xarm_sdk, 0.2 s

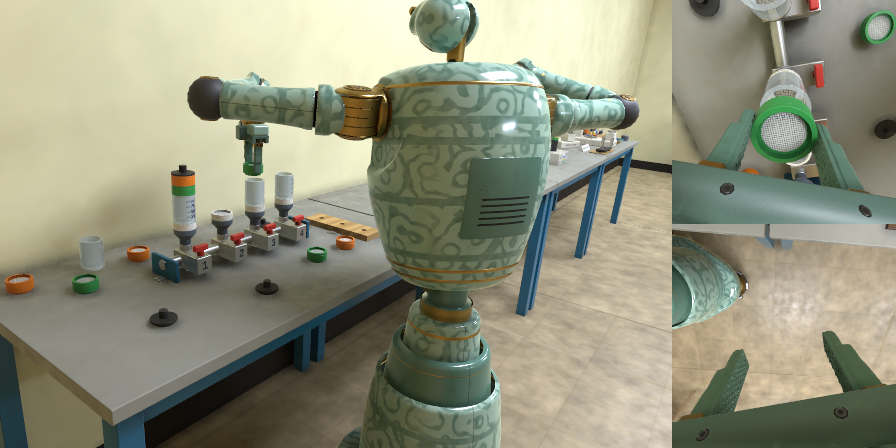R 318 -400 318, 0 0 -100, 74 -68 0, 73. L 452 371 242, -1 0 -100, -99 -13 1, 55. Base. Camera -957 713 542, 88 -38 -30, -38 -92 5
right.set_servo_cartesian([317.8, -399.8, 317.9, -179.9, 0.2, 47.5])
right.set_gripper_position(565)
left.set_servo_cartesian([451.7, 370.7, 241.9, 179.7, 0.2, -82.4])
left.set_gripper_position(428)
base.move(0.0, 0.0, 0.0)

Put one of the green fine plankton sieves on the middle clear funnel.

right.set_servo_cartesian([317.9, -399.8, 317.9, -179.9, 0.2, 47.5])
left.set_servo_cartesian([451.2, 370.2, 240.4, 179.7, 0.2, -82.4])
left.set_gripper_position(397)
